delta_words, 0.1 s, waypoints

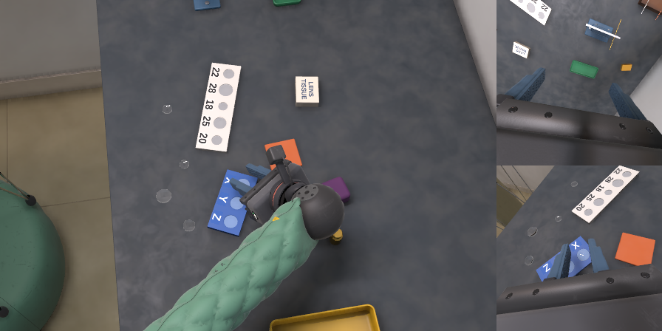R -7 1154 517, -55 62 56, 72 0 70, 31. L 4 910 943, 0 100 0, -24 0 97, 110. Camera 1207, 0 91 42, 100 0 0

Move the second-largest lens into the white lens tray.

R left 1 down 7 away 3 tipaway 0 L right 0 tipaway 0
